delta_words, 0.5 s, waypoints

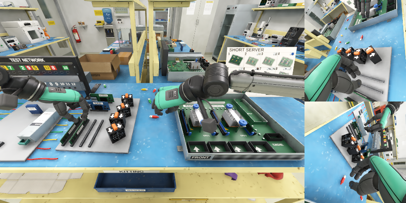R 46 300 323, 3 88 48, -100 0 5, 9, tips 15 35 125, 24 58 125, 6 59 126, -10 40 66, -21 39 59. L -266 302 290, 0 100 0, -77 0 -64, 9, tips 15 -35 125, 24 -59 126, 6 -59 126, -10 -40 66, -21 -39 60. Base. Camera 431, 0 62 79, 100 0 0

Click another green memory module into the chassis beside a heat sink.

R right 0 close 1t499500500i500500500r500500500l500500499 L right 0t500500500m500500500r500500500l500500499 B481622499
